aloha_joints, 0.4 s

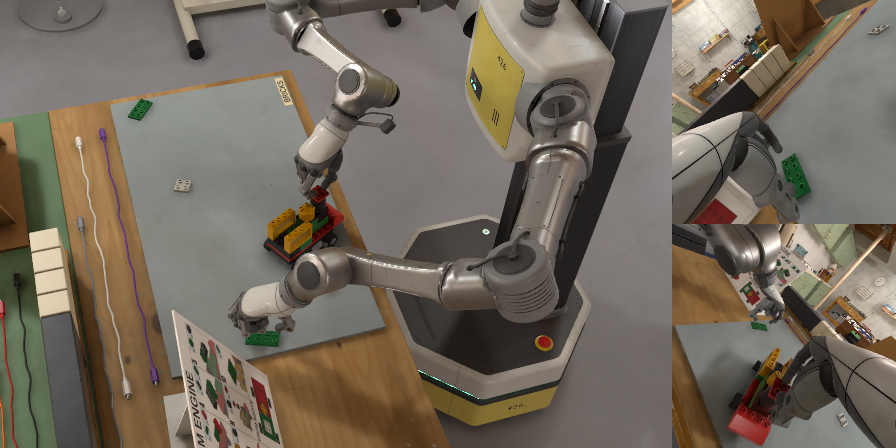R joints 78 31 -74 129 43 -88 84, 515 90 140, 4 1 -100, 88 47 4, 5, tips 17 37 122, 18 68 123, 7 49 68, -12 47 60. L joints 72 73 -90 107 56 -36 51, 690 315 44, 0 0 -100, -95 32 0, 30, tips 14 -18 123, 16 -83 124, 7 -47 80, -11 -43 71. Torso joints 601. Base. Camera 900 1288 1518, -22 -61 -76, -96 29 4
[1.258, 1.280, -1.579, 1.875, 0.974, -0.630, 0.896, 0.29, 0.014, -0.018, 0.123, 0.016, -0.083, 0.124, 0.007, -0.047, 0.080, -0.011, -0.043, 0.071, 1.353, 0.538, -1.287, 2.250, 0.745, -1.539, 1.462, 0.05, 0.017, 0.037, 0.122, 0.018, 0.068, 0.123, 0.007, 0.049, 0.068, -0.012, 0.047, 0.060, 0.601, 0.000, 0.000, 0.000]

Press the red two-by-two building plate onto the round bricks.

[1.242, 1.273, -1.578, 1.864, 0.960, -0.621, 0.899, 0.29, 0.014, -0.018, 0.123, 0.016, -0.083, 0.124, 0.007, -0.047, 0.079, -0.011, -0.044, 0.070, 1.352, 0.538, -1.289, 2.249, 0.742, -1.540, 1.463, 0.00, 0.017, 0.043, 0.120, 0.019, 0.061, 0.120, 0.007, 0.048, 0.068, -0.012, 0.047, 0.060, 0.601, 0.000, 0.000, 0.000]
